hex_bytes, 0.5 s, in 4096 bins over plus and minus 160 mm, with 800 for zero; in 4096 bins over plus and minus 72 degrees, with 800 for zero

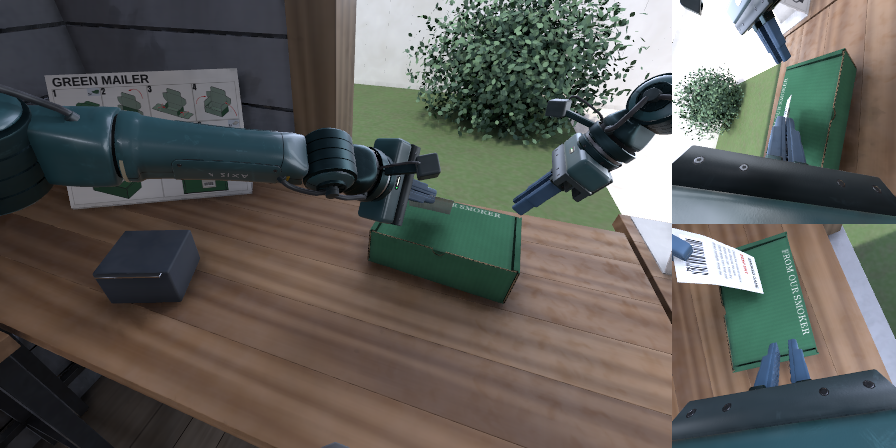R 318 310 457, -45 86 23, 45 0 89, 14. L 144 279 434, 73 51 45, -23 81 -54, 0. Base. Camera 447, 0 61 79, 100 0 0

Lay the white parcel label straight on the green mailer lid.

800800800800800800DFC91A8DCB017F584882FFFF800800800
